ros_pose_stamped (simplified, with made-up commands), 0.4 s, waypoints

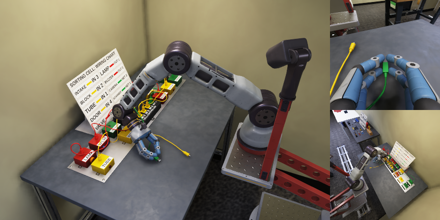R 698 257 28, -79 29 -54, 35 94 0, 2, tips 19 -8 147, 18 10 147, -18 15 148, -18 -13 148. Base. Camera 270 1028 930, 35 -72 -60, -91 -42 -2
pose: {position: {x: 0.6984, y: 0.2567, z: 0.0281}, orientation: {x: -0.157, y: -0.864, z: -0.085, w: 0.470}}
gripper: {position: 0.0019}
thumb: {thumb_x: 0.0188, thumb_y: -0.0076, thumb_z: 0.1470}
index: {index_x: 0.0184, index_y: 0.0103, index_z: 0.1468}
middle: {middle_x: -0.0184, middle_y: 0.0148, middle_z: 0.1479}
ring: {ring_x: -0.0184, ring_y: -0.0128, ring_z: 0.1477}
base: {forward: 0.0000, left: 0.0000, turn_left: 0.000}

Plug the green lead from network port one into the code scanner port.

pose: {position: {x: 0.6975, y: 0.2565, z: 0.0266}, orientation: {x: -0.158, y: -0.864, z: -0.084, w: 0.471}}
gripper: {position: 0.0038}
thumb: {thumb_x: 0.0188, thumb_y: -0.0100, thumb_z: 0.1471}
index: {index_x: 0.0184, index_y: 0.0100, index_z: 0.1468}
middle: {middle_x: -0.0184, middle_y: 0.0089, middle_z: 0.1466}
ring: {ring_x: -0.0184, ring_y: -0.0092, ring_z: 0.1465}
base: {forward: 0.0000, left: 0.0001, turn_left: 0.000}
